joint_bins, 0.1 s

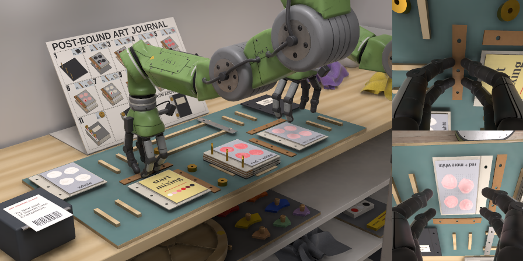R joints 2 -30 52 84 130 134 38, 397 -210 85, 0 0 -100, 0 100 0, 75, tips 19 -46 147, 18 46 147, -18 46 147, -18 -46 147. L joints 0 -10 57 41 34 -107 34, 504 196 24, 0 0 -100, -100 1 0, 7, tips 18 12 146, 18 -12 147, -18 -11 146, -18 14 147. Torso joints 769. Base. Camera -495 939 626, 69 -62 -38, -67 -74 -2

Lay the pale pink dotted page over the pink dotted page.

128 128 128 128 128 128 128 155 128 128 128 128 128 128 128 128 128 128 128 128 128 127 129 128 129 127 129 0 128 128 128 128 129 128 128 129 127 128 127 127 128 128 128 128
